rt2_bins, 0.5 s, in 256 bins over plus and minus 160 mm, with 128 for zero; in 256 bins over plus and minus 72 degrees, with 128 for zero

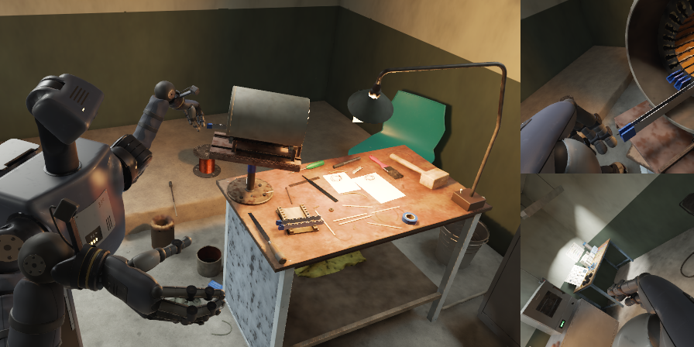R 510 -252 644, 65 76 -10, 75 -65 -10, 96, tips 15 -12 123, 21 106 124, 4 106 125, -13 107 122, -28 104 102. L 50 735 334, 37 8 -92, 9 -100 -5, 17, tips 15 -30 125, 21 -63 126, 4 -62 125, -13 -63 122, -28 -65 109. Base. Camera 722 -706 1135, -23 81 -54, 94 32 7

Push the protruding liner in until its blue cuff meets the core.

0 128 128 128 128 128 128 0 128 128 128 128 128 128 128 128 128 128 128 128 128 128 128 156 137 133 128 129 128 208 128 128 128 128 128 128 128 128 128 128 128 128 128 128 128 128 128 128
